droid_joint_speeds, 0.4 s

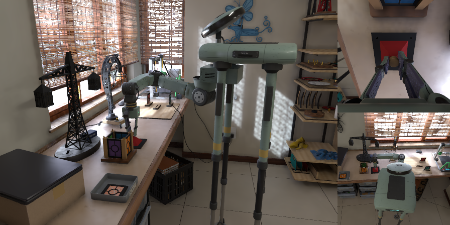R joints 15 101 -86 115 -78 89 -1, 543 302 848, 0 0 -100, 98 20 0, 22. Torso joints 601. Base. Camera -182 1475 1370, 38 -88 -29, -92 -39 -1

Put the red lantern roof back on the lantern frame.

[-0.10, 0.20, 0.31, -0.23, 0.30, 0.25, -0.04, 0.89, 0.002, 0.000, 0.000, 0.000]
